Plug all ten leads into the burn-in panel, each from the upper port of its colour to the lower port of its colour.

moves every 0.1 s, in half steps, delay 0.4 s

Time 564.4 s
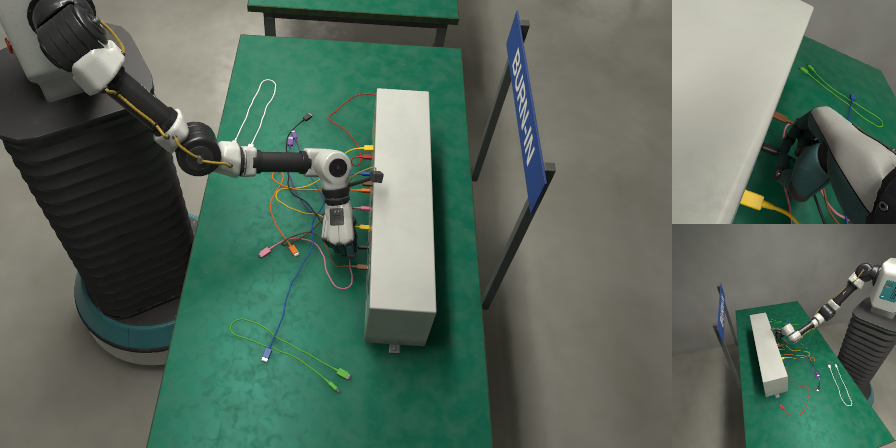C555 R518822457530595496487500401000t517537606i520551607m506544568r491540560l479539554e427761483

R498498501r500500501l500500502
R498500501
R498500501t500505500i501495500
Rl501500501
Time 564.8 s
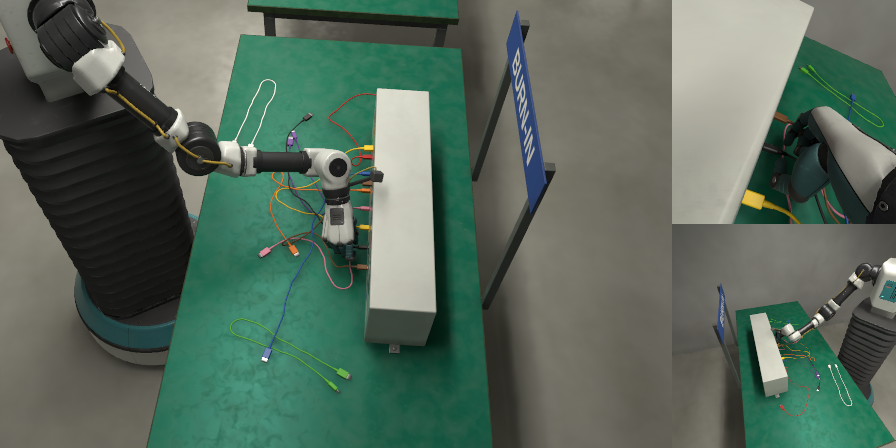C555 R518822457530595496487500401009t517529607i518564608m506543572r490540565l478539557e427761483

Ri500495500
Ri500495500
Ri500495500
Rt500497499i501495499
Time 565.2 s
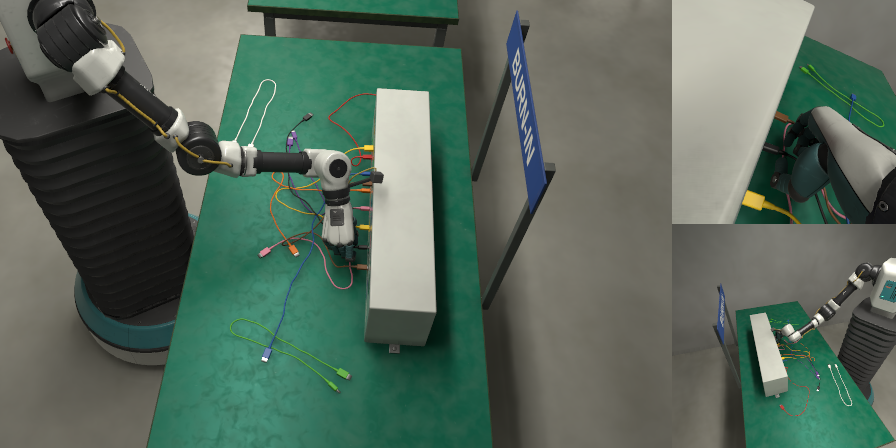C555 R518823457530595496487500401007t517531607i518562608m506543574r490540566l478539559e427760483

Rt501500498i501497498
Rt501511494i502490494m500500498r500500498l500500498
Rt503522488i504482487m500500497r500500497l500500497
Rt504526482i505478481m500500497
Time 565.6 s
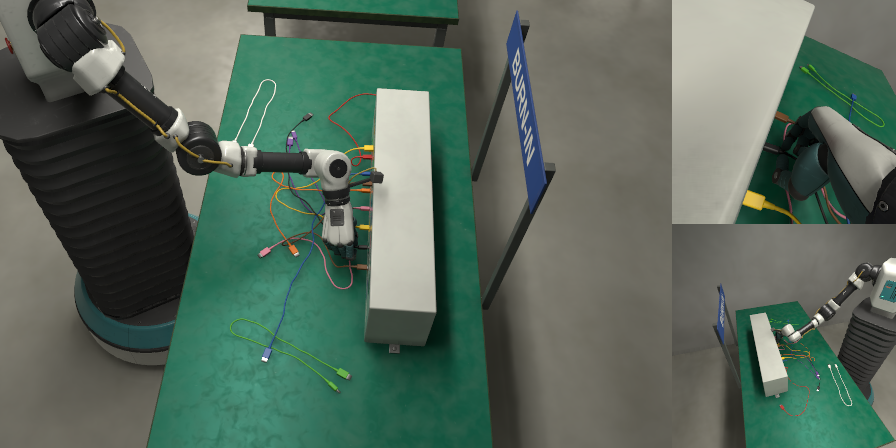C555 R518823457530595496487500401000t517535607i519556608m506543574r490540566l479539560e427760483

Rt504525482m500500497r500500497l501501497
Ri505478482m500500497r500500497
Rt504524483m500500497l501501498
Rt504524483m500500497r500500497l500500498
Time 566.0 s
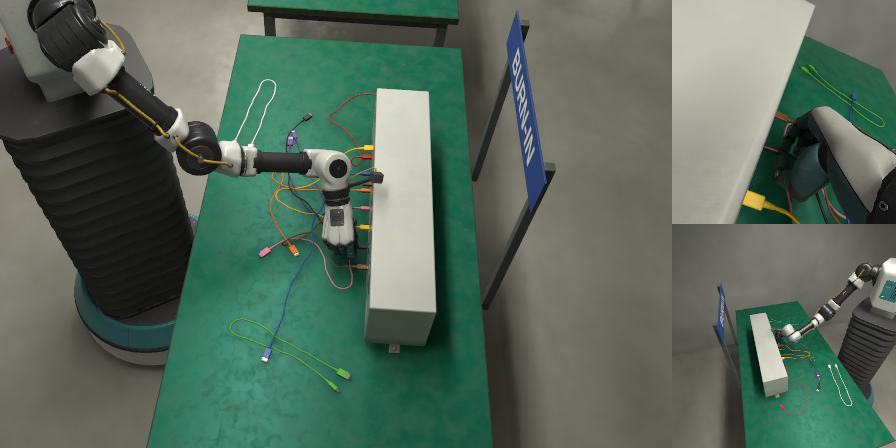C555 R518823457530595496487500401000t518537605i520551606m506543572r490540564l479539558e427760483

Rt504525482i505477482m500500497l500500498
hold
R500498500t505526481i506477481m500500497r500501497l500501498
R503496501
